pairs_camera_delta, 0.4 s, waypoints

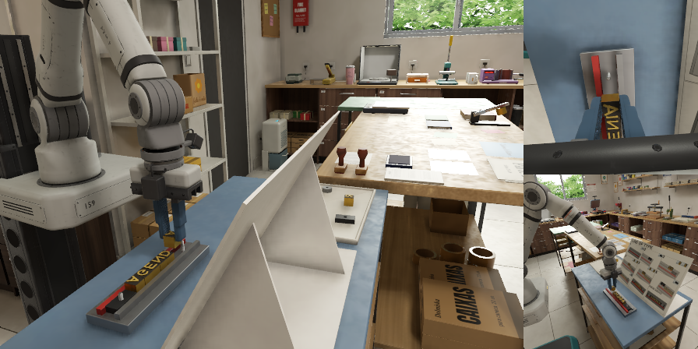R -156 100 650, 3 95 31, 93 8 -35, 21. Base. Camera 364, -3 -95 -31

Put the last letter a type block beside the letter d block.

position x=-1 y=+3 z=+1 rotation rx=+0.2 ry=-0.1 rz=-0.1 grip=-21 | base forward=+0 left=+0 turn_left=+0.0
